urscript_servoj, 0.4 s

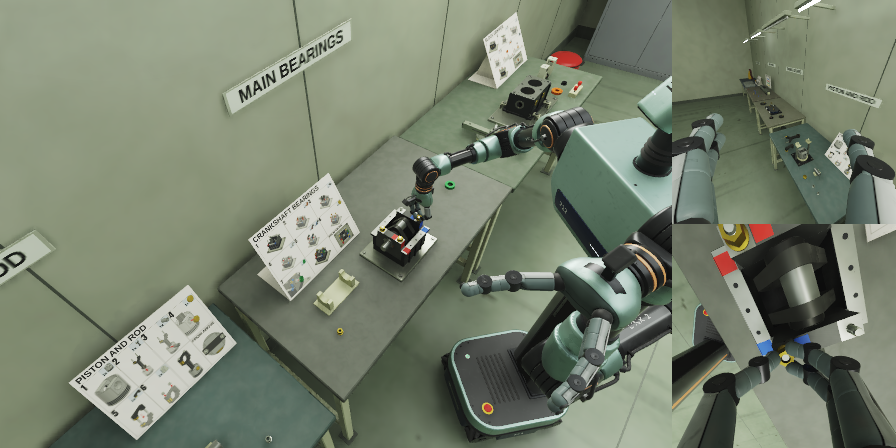R joints -13 47 109 45 -91 82, 364 -418 174, 0 0 -100, 37 -93 0, 4, tips 0 -12 145, 12 9 145, -12 9 145. L joints 77 15 118 1 -115 90, 556 351 878, 95 25 -17, 25 -97 -6, 126, tips 0 75 145, 12 -74 147, -12 -74 147. Torso joints 919. Base. Camera 756 507 1315, -5 -64 -77, -99 16 -7
servoj([-0.2186, 0.8158, 1.8951, 0.7926, -1.5800, 1.4280]) # right
rq_move(246) # right
set_thumb([0.000, -0.012, 0.145]) # right
set_index([0.012, 0.009, 0.145]) # right
set_middle([-0.012, 0.009, 0.145]) # right
servoj([1.3377, 0.2693, 2.0614, 0.0125, -2.0017, 1.5785]) # left
rq_move(0) # left
set_thumb([0.000, 0.075, 0.145]) # left
set_index([0.012, -0.074, 0.147]) # left
set_middle([-0.012, -0.074, 0.147]) # left
set_torso([0.919])
set_base([0.000, 0.000, 0.0000])

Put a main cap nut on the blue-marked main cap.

servoj([-0.2219, 0.8265, 1.8920, 0.8027, -1.5636, 2.3392]) # right
rq_move(255) # right
set_thumb([0.000, 0.014, 0.129]) # right
set_index([0.012, -0.009, 0.137]) # right
set_middle([-0.012, -0.010, 0.135]) # right
servoj([1.3392, 0.2657, 2.0632, 0.0084, -2.0042, 1.5758]) # left
